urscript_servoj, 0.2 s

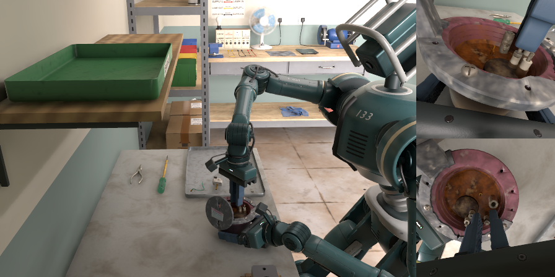R joints 103 11 -109 92 -78 73 41, 439 6 98, 0 0 -100, 58 -81 0, 13. L joints 1 26 -33 116 -151 28 -5, 449 35 24, 70 -65 -29, -68 -73 2, 99. Torso joints 351. Base. Camera 568 956 703, -5 -92 -39, -100 5 -1
servoj([1.7902, 0.1972, -1.9033, 1.5990, -1.3561, 1.2779, 0.7115]) # right
rq_move(225) # right
servoj([0.0129, 0.4562, -0.5702, 2.0332, -2.6401, 0.4973, -0.0910]) # left
rq_move(26) # left
set_torso([0.351])
set_base([0.000, 0.000, 0.0000])

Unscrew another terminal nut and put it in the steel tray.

servoj([1.7873, 0.2015, -1.8991, 1.6056, -1.3610, 1.2808, 0.6547]) # right
rq_move(239) # right
servoj([0.0112, 0.4549, -0.5678, 2.0343, -2.6429, 0.4975, -0.0897]) # left
rq_move(49) # left
